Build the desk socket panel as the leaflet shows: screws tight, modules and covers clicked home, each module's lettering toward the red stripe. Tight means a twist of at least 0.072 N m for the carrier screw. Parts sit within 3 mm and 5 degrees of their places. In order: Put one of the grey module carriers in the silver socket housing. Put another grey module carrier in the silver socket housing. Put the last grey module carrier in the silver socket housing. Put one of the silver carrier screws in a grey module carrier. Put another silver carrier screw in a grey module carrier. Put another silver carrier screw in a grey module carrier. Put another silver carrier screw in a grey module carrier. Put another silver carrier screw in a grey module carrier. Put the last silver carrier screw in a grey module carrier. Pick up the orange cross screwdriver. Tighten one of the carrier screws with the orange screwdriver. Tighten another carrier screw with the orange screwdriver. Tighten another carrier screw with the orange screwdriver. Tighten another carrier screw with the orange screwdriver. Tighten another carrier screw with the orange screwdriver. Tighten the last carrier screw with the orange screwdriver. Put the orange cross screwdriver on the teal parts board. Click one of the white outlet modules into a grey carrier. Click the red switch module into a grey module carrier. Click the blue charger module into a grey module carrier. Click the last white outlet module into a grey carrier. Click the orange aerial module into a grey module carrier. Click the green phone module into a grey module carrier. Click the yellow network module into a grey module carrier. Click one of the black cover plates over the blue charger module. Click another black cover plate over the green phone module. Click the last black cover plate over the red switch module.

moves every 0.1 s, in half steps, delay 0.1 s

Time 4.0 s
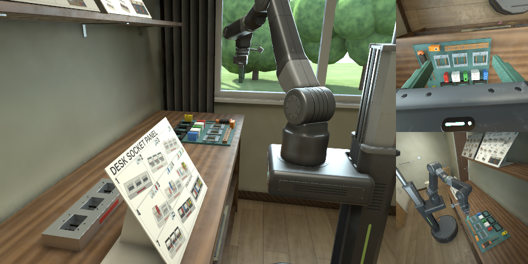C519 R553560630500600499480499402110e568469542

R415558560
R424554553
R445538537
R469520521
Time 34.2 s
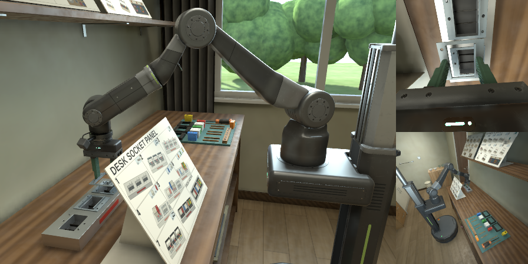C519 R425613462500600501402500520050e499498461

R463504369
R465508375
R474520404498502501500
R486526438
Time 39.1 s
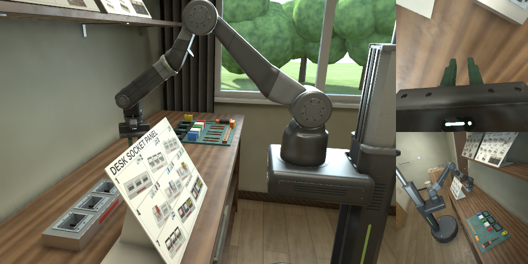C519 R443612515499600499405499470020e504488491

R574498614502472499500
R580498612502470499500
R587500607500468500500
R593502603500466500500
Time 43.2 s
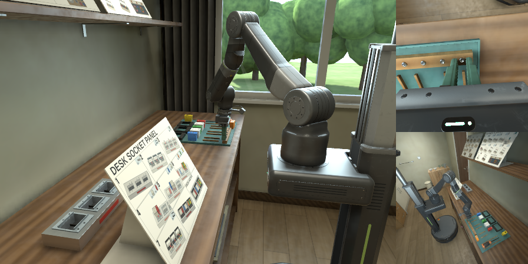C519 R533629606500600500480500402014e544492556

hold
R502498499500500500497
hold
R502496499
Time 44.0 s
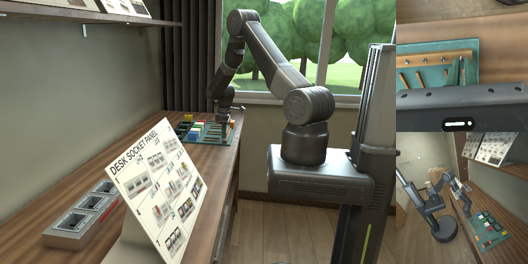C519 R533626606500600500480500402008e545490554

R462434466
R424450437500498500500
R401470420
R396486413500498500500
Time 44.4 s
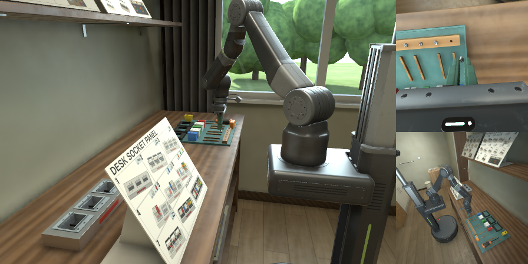C519 R525613599500600500480500402008e543481544

R396492413
R396492413498498501500
R396492413498496501500
R398492412
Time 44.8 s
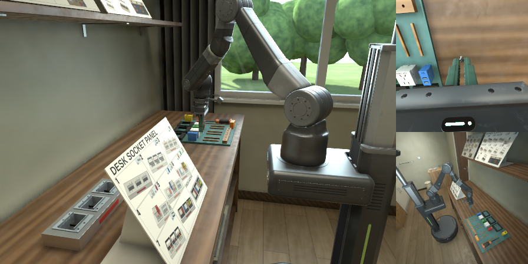C519 R501610580500600500482500402008e532479531

R400494408
R400494408500498500500
R400494408
R401492407500498503500
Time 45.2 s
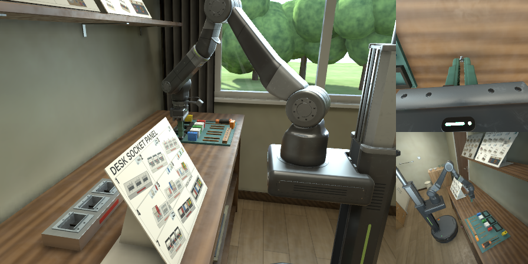C519 R479609560500600500483500401008e521480518

R406494406
R408494402498498501500
R410496398
R414496397
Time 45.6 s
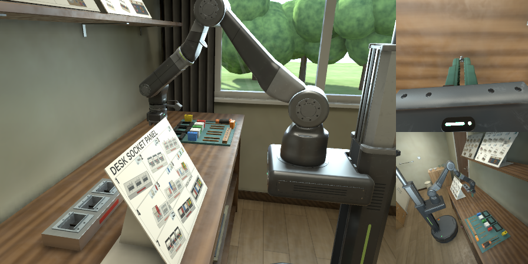C519 R457608540500600500485500401008e512483505

R419498393
R424498390
R428500386
R433500382
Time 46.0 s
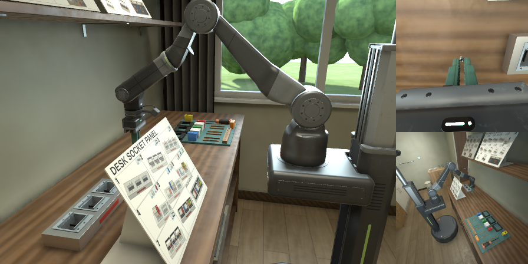C519 R438608516500600500485500401008e504488491

R439502380500502500500
R445502378
R448502376
R450504375498502501500
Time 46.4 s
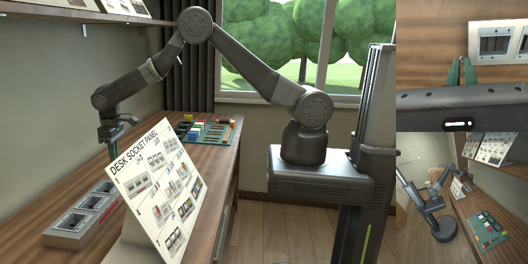C519 R424609489500600501484501401008e499496476

R456506373
R460506372498502501500
R465504371
R467506374498504501500
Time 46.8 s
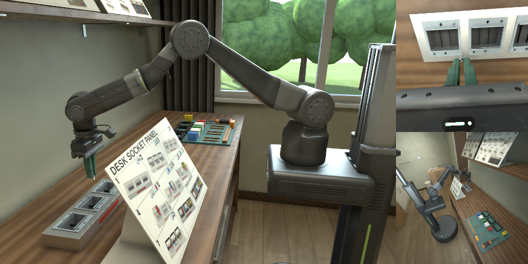C519 R414610461500600500483500402008e495505461

R469508377
R474514389500502500500
R480520417500502500500
R488526448
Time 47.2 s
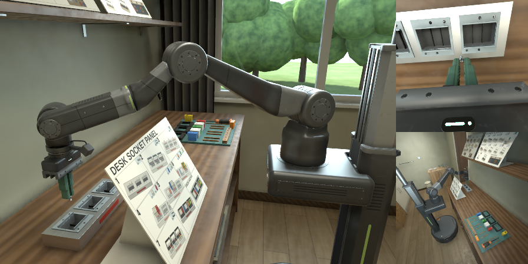C519 R407612434500600500481501402008e492520446

R495524476
R500518493
R501508502
R502502503498500501500
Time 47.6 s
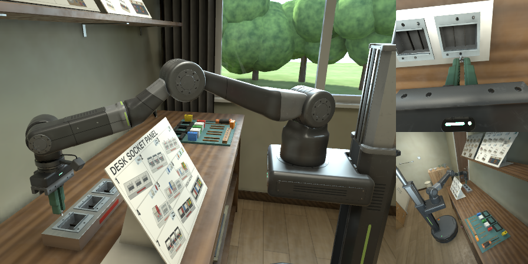C519 R405618427500600500480500402008e491528442

hold
hold
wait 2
R502496503
R504496505
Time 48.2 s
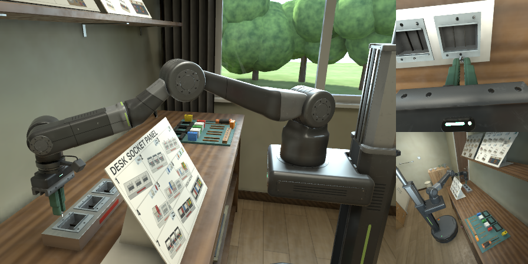C519 R405618427500600500480500402008e491528443

hold
hold
hold
R503508500
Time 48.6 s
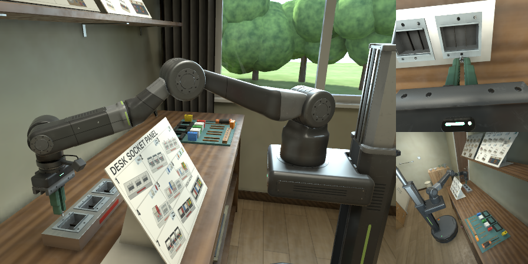C519 R405618427500600500480500402008e491528443

R503518500501500502500
R504516502
R504506502
R501500502
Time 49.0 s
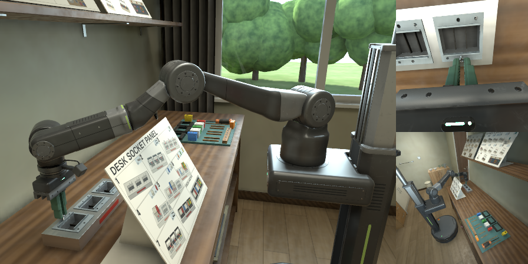C519 R405621427500600500480500402008e491529442

hold
R501500502
R504502502
R503502500
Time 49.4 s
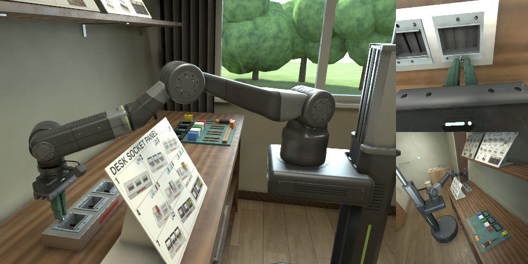C519 R405622427499600500480500402008e491529442

R501500502
R501502502
R501506502
R503504500
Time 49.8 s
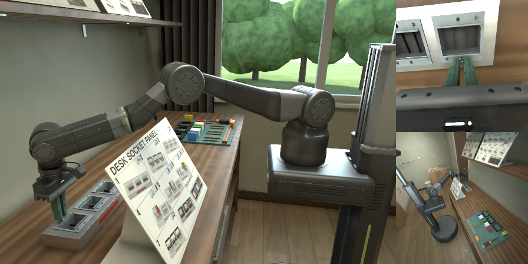C519 R405623427499600500480500402008e491530442

hold
hold
R503498500500500500512
hold
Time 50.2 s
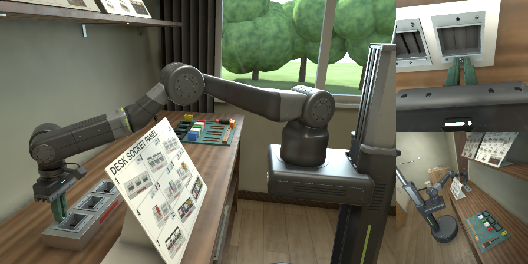C519 R405623427499600500480500402008e490531442

hold
hold
hold
R502498503
hold
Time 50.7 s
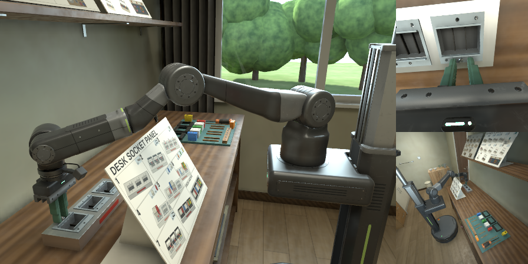C519 R405623427500600501480500402020e490531442

hold
hold
R504484502
R506470508500498500500
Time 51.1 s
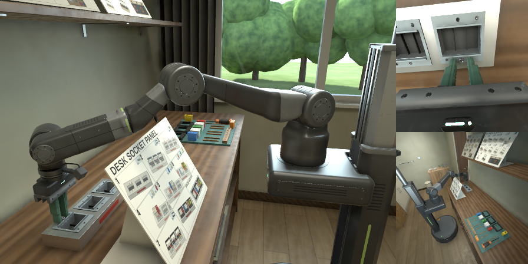C519 R405623427500600501480500402020e490531442

R518460544500488500500
R531460584500478500500
R542470611500470500500
R548486622500466500500
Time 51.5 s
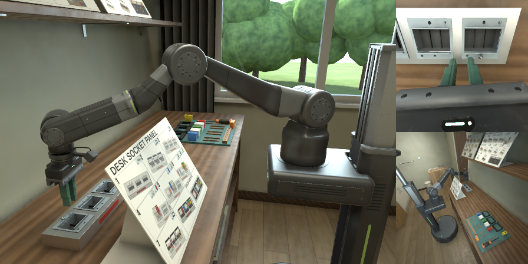C519 R409616440499600500492500400020e492518447

R549492626500466500500
R550492625500466500500
R553492623500464500500
R556494623502464499500
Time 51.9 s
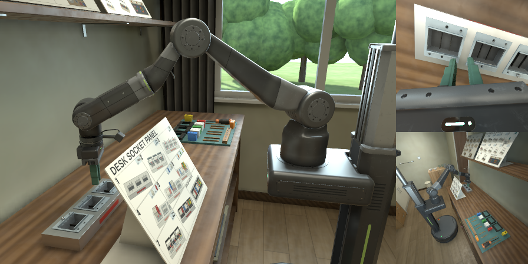C519 R420614467499600500518500402020e496503462

R559494621502468499500
R562494618502468499500
R567496618500468500500
R568498616500470500500
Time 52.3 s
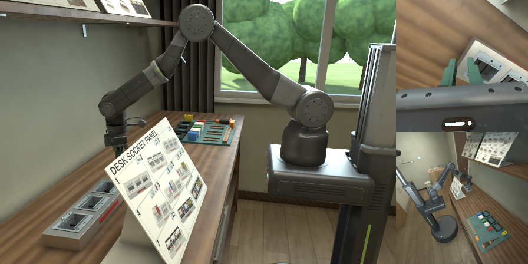C519 R433613493499600500543500410020e500493476

R572496614502470499500
R575498611502470499500
R578498609500470500500
R581498607500470500500
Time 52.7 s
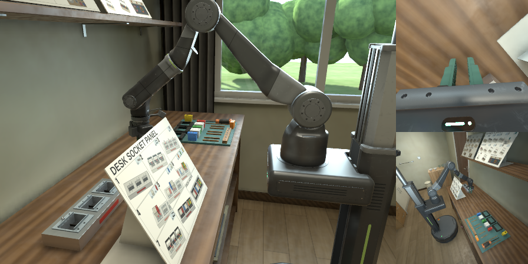C519 R451613522499600499564500423020e507485495

R583500605502472499500
R583500603503474500500
R586500600502474499500
R591502599502474499500
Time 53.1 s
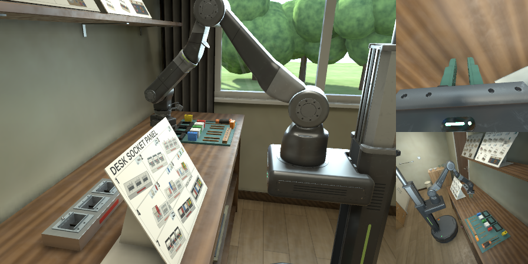C519 R467613542499600500577500436020e513482506

R592502598502474499500
R591502597500474500500
R591502594500474500500
R594502594502474499500
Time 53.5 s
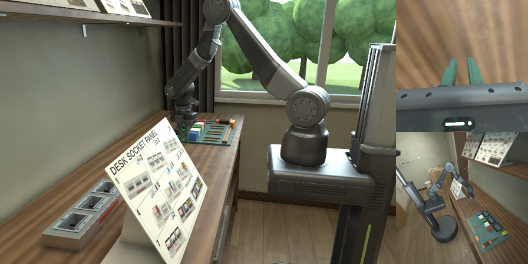C519 R487614564499600499588500453020e522481520

R594502594503476500500
R595504591503476500500
R595502591502476499500
R595502591502476499500
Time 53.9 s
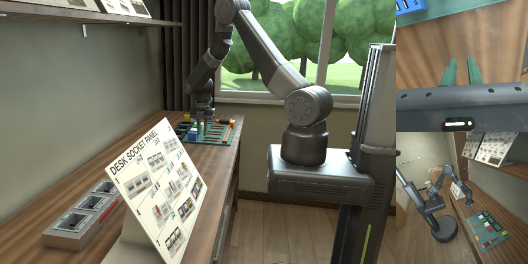C519 R510615587499600500596501472020e535482538

R596502590500476500500
R596506590500476500500
R591518584502476499500
R579530571502480499500
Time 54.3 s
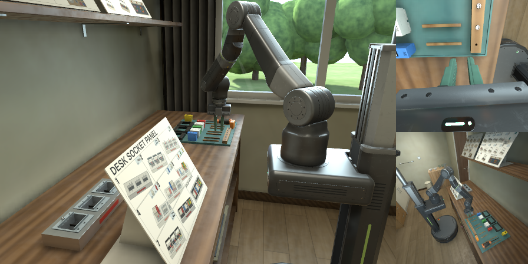C519 R529617605499600499599501488020e544485548

R547538542502488499500
R515538513
R500522500
hold
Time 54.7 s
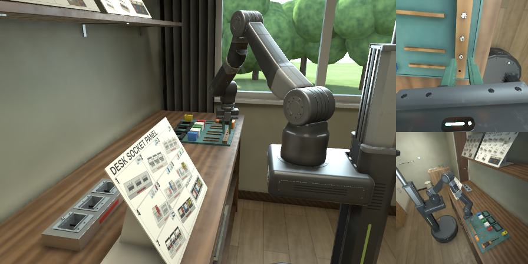C519 R537625613500600499600500496020e548492557

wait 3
R500498497
R499498496
R498498494
hold
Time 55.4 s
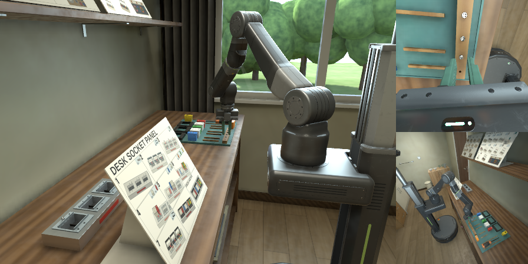C519 R537625613500600500600500496020e548492558

hold
hold
R502506499
R502514499
R502516499
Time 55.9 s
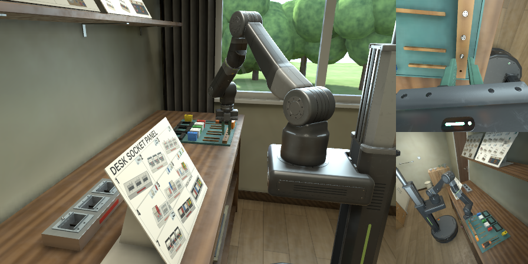C519 R537626612500600500600500496020e547493558

R502514499
R503508498
R502502499
hold
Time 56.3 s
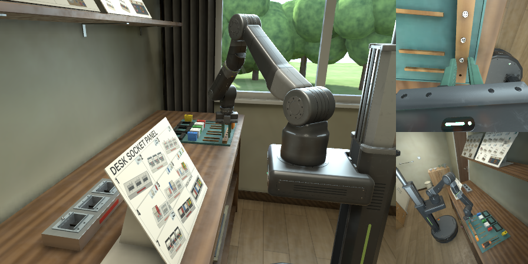C519 R537629613500600500600500496020e547495559

hold
R500498497500500500494
hold
hold
R502498499501500502495
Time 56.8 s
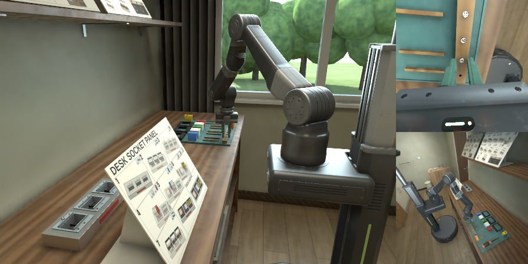C519 R537629613500600500600500496014e547495559

hold
R502498499500500500497
hold
hold
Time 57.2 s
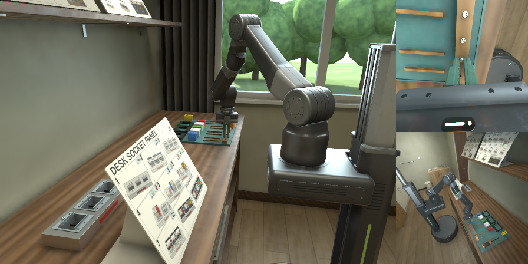C519 R537629613500600500600500496008e547495559

R500496497
R502484496
R503468498
R502446499
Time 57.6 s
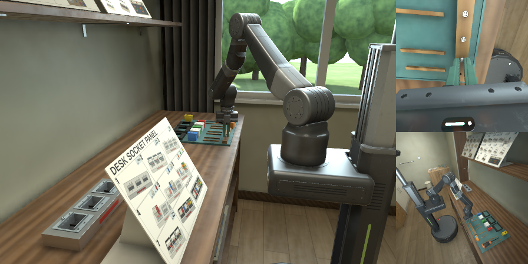C519 R537627613500600500600500496008e547494559

R494432492500498500500
R464436459500490500500
R433450425500480500500
R413470408500474500500
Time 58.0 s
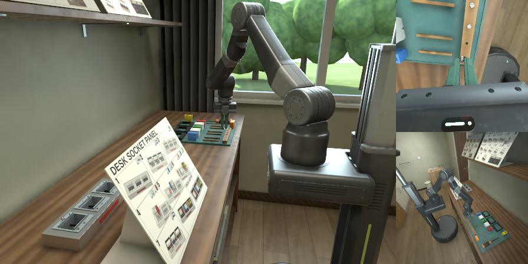C519 R531614607500600500600500501008e548485551

R407486405500474500500
R408492402500474500500
R409494401500472500500
R409494401498472501500
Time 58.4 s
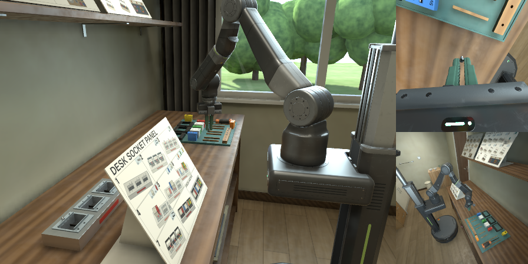C519 R511611586500600500598500521008e538479537

R409494401498472501500
R411494399498474501500
R411494397500474500500
R413492395501474502500
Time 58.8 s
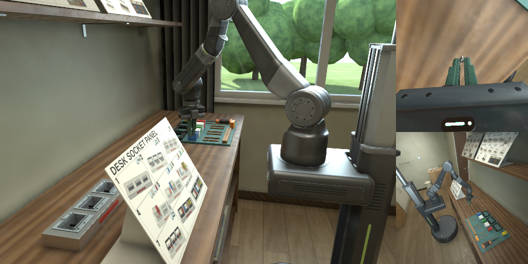C519 R491610564500600500591500541008e527477523

R413492395500474503500
R416494396498474501500
R417496395498474501500
R422496391500474500500
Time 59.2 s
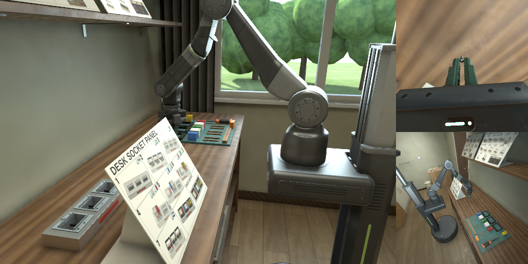C519 R471609541500600500581500559008e519477508

R425498389500474500500
R428498386498474501500
R432498384498476501500
R438498382498476501500
